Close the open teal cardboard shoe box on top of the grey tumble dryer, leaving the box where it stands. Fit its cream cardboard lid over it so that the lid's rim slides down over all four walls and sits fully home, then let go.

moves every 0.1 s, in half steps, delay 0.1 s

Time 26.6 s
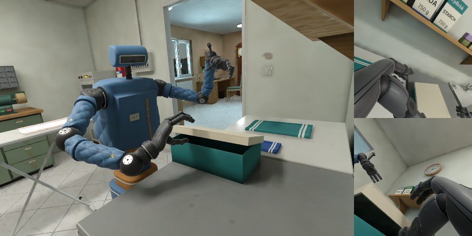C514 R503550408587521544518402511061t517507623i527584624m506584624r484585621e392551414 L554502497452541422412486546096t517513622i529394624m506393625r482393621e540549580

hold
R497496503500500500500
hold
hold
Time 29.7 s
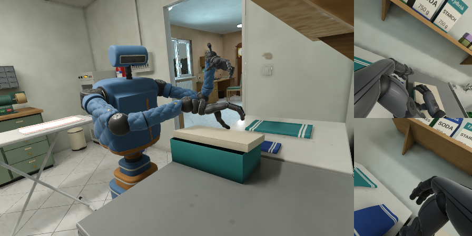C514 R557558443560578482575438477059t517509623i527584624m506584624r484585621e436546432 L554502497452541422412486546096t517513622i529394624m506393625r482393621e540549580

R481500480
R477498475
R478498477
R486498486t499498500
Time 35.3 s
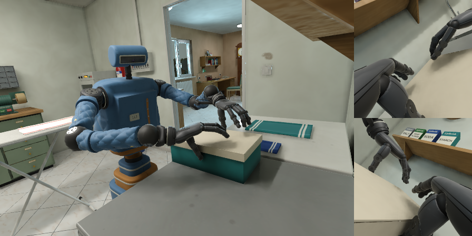C514 R524563401569572506572430506096t517487622i529606623m506607625r482607621e400551416 L550558426516589458469545584096t517513621i529394623m506393625r482393621e525550541

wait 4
Lt502499500
Lt502498500
Rt501501500 Lt502498500
Lt502496501
Lt502496501
hold
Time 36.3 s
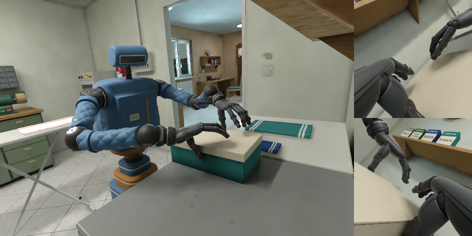C514 R524563401569572506572430506096t517487622i529606623m506607625r482607621e400551416 L550558426516589458469545584096t517511621i529394623m506393625r482393621e525550541

Rt501503501
hold
Rt501504501 Lt501498501
hold
Rt502505501
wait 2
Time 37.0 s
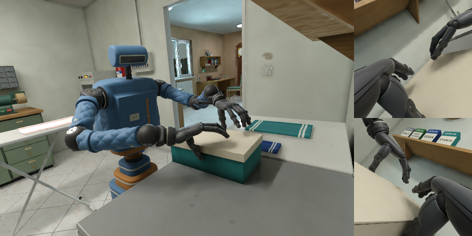C514 R524563401569572505572430506096t517489622i529606623m506607625r482607621e400551416 L550558426516589458469545584096t517510622i529394623m506393625r482393621e525550541

Rt502502500
hold
hold
Rt502502501
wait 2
Lt503499500
R501496504
Rt502503500
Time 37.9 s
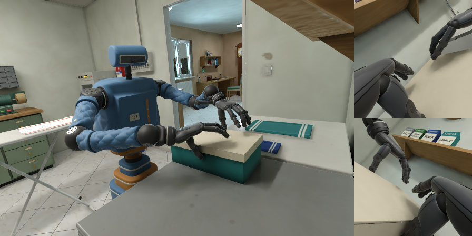C514 R524563401569572505572430506096t517489622i529606623m506607625r482607621e400551416 L550558426516589458469545584096t517509622i529394623m506393625r482393621e525550541

Lt503498501
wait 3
Rt503501501
Lt503498500
hold
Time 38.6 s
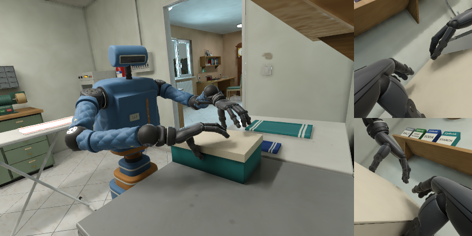C514 R524563401569572505572430506096t517489621i529606623m506607625r482607621e400551416 L550558426516589458469545584096t517510622i529394623m506393625r482393621e525550541

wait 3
Rt502504501
hold
hold
Rt501502500
hold
hold
Rt502503501
hold
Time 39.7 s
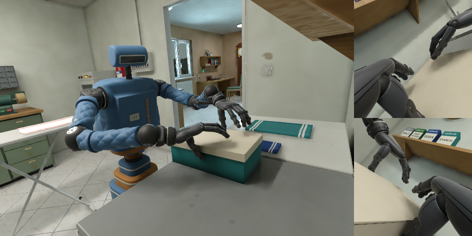C514 R524563401569572505572430506096t517489622i529606623m506607625r482607621e400551416 L550558426516589458469545584096t518510622i529394623m506393625r482393621e525550541

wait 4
Rt502503501
hold
Lt502498501
hold
hold
Rt502503500
hold
hold
Rt502503501
hold
L498494504
R494496502500498500500 L505484512
R487498500501496502500 L509468521
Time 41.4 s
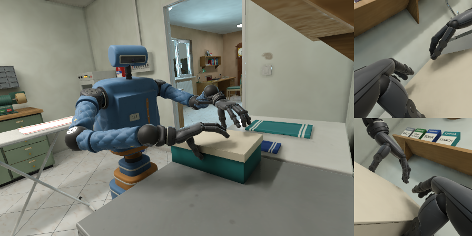C514 R524563401569572505572430506096t517489622i529606623m506607625r482607621e400551416 L550558427516589458469545584096t517510622i529394623m506393625r482393621e525549541

R478504511499488506500t502502501 L512452540500496500500t501500500
R471506524496478508500t499497500 L511442558501492502500t499503500
R467508535498472510500t498495500 L510434575501490502500t498505499
R468510539499470511500 L505432584501488502500e532480546
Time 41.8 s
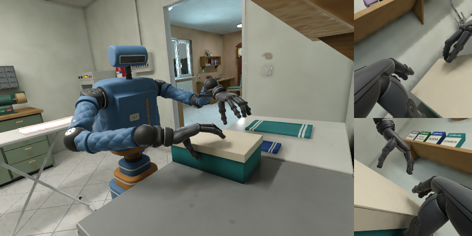C514 R520565403566574512573433514096t519492623i529606623m506607625r482607621e399552416 L553549434517589458466545583096t519509623i529394623m506393625r482393621e529548546

R476514530499478508500t499498499 L501432587504486502500
R485516520498486504500 L501434587504486502500
R490520510 L500436585504486502500
R497520505 L501436580504488502500
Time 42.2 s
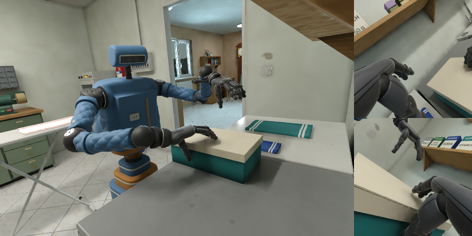C514 R514568409558578521573438528096t517487622i529606623m506607625r482607621e398553416 L554534453520590462458543580096t517513622i529394623m506393625r482393621e536544557

R498518501 L501448564504490502500
R500518503500500503500 L501464546
Ri500497501m500497501 L500482526501496502500
R500514503m500496501
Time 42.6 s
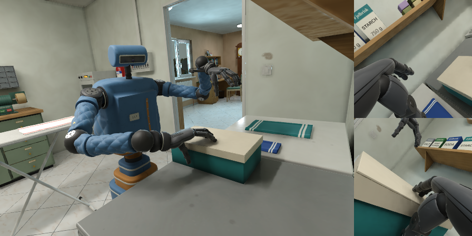C514 R514571410559577522572437528096t517487621i529609622m506610624r482608621e398555417 L554523467522591465452541577096t517513622i529394623m506393625r482393621e539539563

Rm500495501r500499500
Ri500496501m500494501
Ri499495502
Rm500493502r500499500
Ri499495502 L500496500
Rm500493502 L499496498
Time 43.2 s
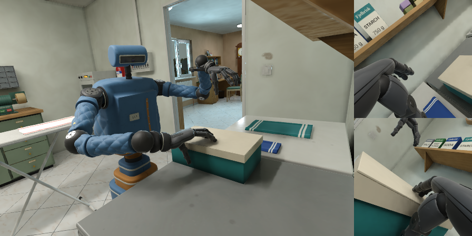C514 R514571410560577522572436527096t517487621i529608623m506609624r482607621e398555417 L554523468522591466451541577096t517513622i529394623m506393625r482393621e539539563

Ri499494502m500492502
Rr500499501
Ri499493503
Rm500491502
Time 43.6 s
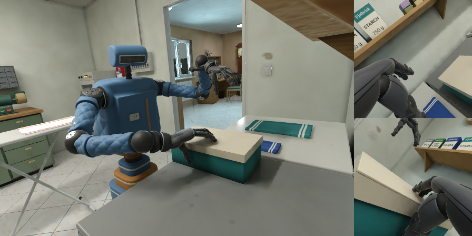C514 R514571410560577522572436527096t517487621i529608623m506609624r482607621e398555417 L554523468522591466451541577096t517513622i529394623m506393625r482393621e539538563

R498510501
R498502501m500491502r500499500
R496486498i499494502
R491464492r500501500e500472487
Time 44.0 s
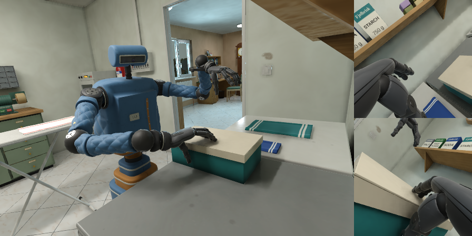C514 R514570410559577522572437528096t517487621i529604624m506606625r482606622e398555417 L554523468522591466451541577096t517513622i529394623m506393625r482393621e539538563

R482442484e492462484
R472426479498504504500i500504498m500503499
R459422479498510507500i501507498m500506499
R447426479498518510500m500506499
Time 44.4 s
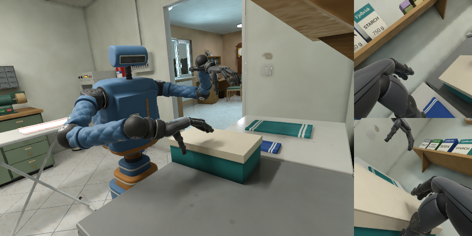C514 R509557405557580520575439527096t517487622i528599626m506602626r482607621e395547413 L554523468522591466451541577096t517513622i529394623m506393625r482393621e540538563

R435430478497524513500m500504499
R429432480497528515500
R431434482498530517500
R434436482499530514500
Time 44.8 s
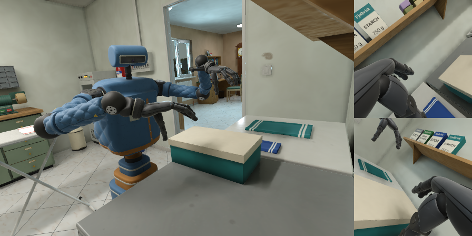C514 R495543400551586508585448512096t517487622i529605624m506607625r482607622e380535410 L554523468522591466451541577096t517513622i529394623m506393625r482393621e540538563

R445448486499524511500
R462464492499516508500
R482480497499508506500e493482501
R494490502
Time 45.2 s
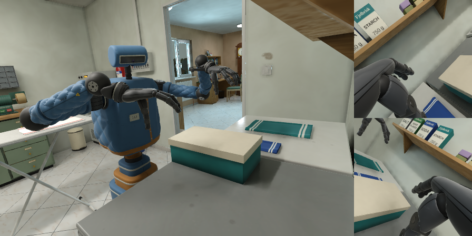C514 R484533396545589499589455498096t517487622i529605624m506607624r482607622e370527411 L554523468522591466451541577096t517513622i529394623m506393625r482393621e540538563

L500498503
hold
R498498501
hold
hold
